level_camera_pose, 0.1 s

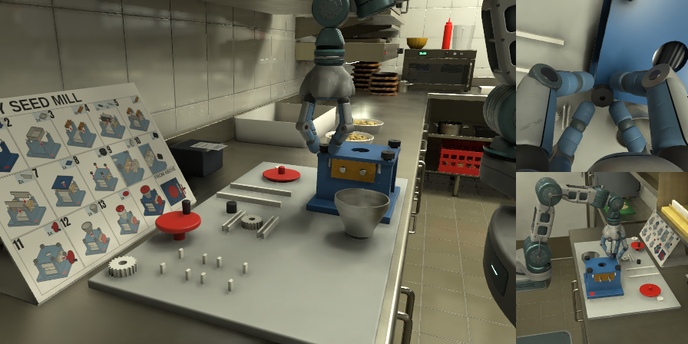R 140 197 828, 0 100 0, 56 0 -83, 32, tips 0 -26 157, 26 0 157, 0 25 157, -26 0 157. Base. Camera 1199, 0 30 95, 100 -1 0
R535549457500600500556500417032t500500500i500500500m500500500r500500500 B500500500

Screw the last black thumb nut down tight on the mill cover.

R535549457500600500555500417031t500502500i498500500m500498500r502500500
